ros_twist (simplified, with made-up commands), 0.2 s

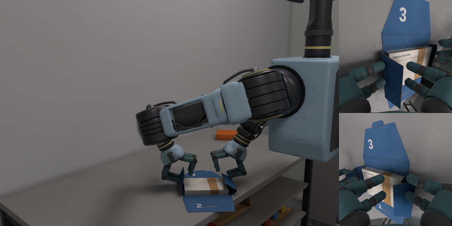R 394 -81 33, 34 35 -87, -62 -61 -49, 36, tips 19 -26 111, 19 26 111, -19 26 111, -19 -26 111. L 467 33 33, -34 -34 -88, -63 -61 48, 36, tips 19 26 110, 19 -26 110, -19 -26 111, -19 26 111. Base. Camera -268 865 496, 68 -70 -20, -72 -70 -1

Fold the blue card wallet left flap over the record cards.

right_twist: {linear: {x: 0.027, y: 0.025, z: 0.018}, angular: {x: 0.02, y: -0.03, z: 0.01}}
right_gripper: {position: 0.037}
right_thumb: {thumb_x: 0.000, thumb_y: 0.000, thumb_z: 0.000}
right_index: {index_x: 0.000, index_y: 0.000, index_z: 0.000}
right_middle: {middle_x: 0.000, middle_y: 0.000, middle_z: 0.000}
right_ring: {ring_x: 0.000, ring_y: 0.000, ring_z: 0.000}
left_twist: {linear: {x: -0.034, y: -0.020, z: 0.020}, angular: {x: 0.00, y: 0.03, z: 0.01}}
left_gripper: {position: 0.036}
left_thumb: {thumb_x: 0.000, thumb_y: 0.000, thumb_z: 0.000}
left_index: {index_x: 0.000, index_y: 0.000, index_z: 0.000}
left_middle: {middle_x: 0.000, middle_y: 0.000, middle_z: 0.000}
left_ring: {ring_x: 0.000, ring_y: 0.000, ring_z: 0.000}
cmd_vel: {linear: {x: 0.000, y: 0.000}, angular: {z: 0.00}}
